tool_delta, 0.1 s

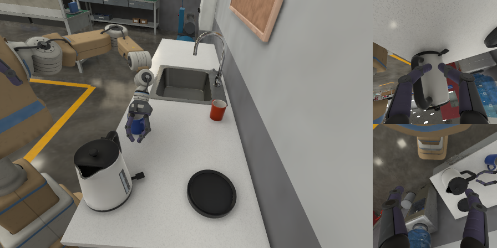R -363 193 268, 0 100 0, 56 0 83, 126, tips 0 -74 146, 0 74 147. L -145 505 489, -5 73 -68, 94 -19 -27, 12, tips 0 15 146, 0 -14 146. Camera 1527, 6 64 76, 100 -10 0

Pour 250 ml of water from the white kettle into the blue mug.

R500500500500500500500 L500507518508506484501t500500500i500500500
